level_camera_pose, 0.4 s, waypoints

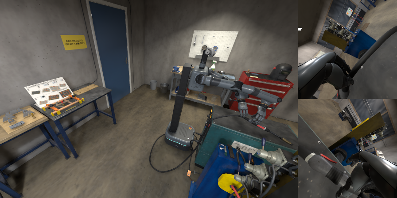R 1062 705 807, -27 95 15, -47 0 -88, 88, tips 17 -5 124, 28 99 125, 6 99 124, -17 99 121. L 978 703 862, 24 90 -36, 45 22 87, 13, tips 17 -29 125, 25 -59 126, 6 -58 127, -13 -50 119. Base. Camera 822, 2 53 85, 100 -3 0
R765676452473595515453500412088t500500500i500500500m500500500r500500500 L744676466524590464545522587013t500500500i500500500m500500500r500500500 B500500500

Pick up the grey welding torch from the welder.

R763686454472595515453500412088i500500499 L744675466524590464545522586000t506451475i498529486m500520489r500501499
